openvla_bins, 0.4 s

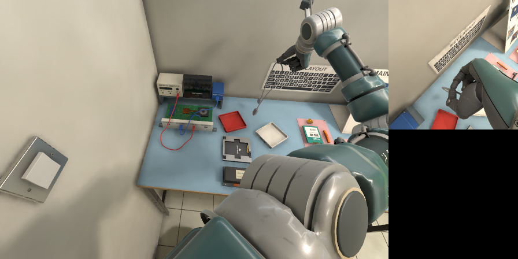R 339 -258 686, -46 18 87, 88 -2 47, 0, tips 18 39 107, 19 51 109, 6 45 63, -10 43 56, -22 42 51. Base. Head -42 55. Camera 719, 0 -57 -82

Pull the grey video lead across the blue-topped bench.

128 128 128 128 128 128 0 128 128 128 128 128 128 128 128 128 128 128 128 128 128 128 128 128 128 128 128
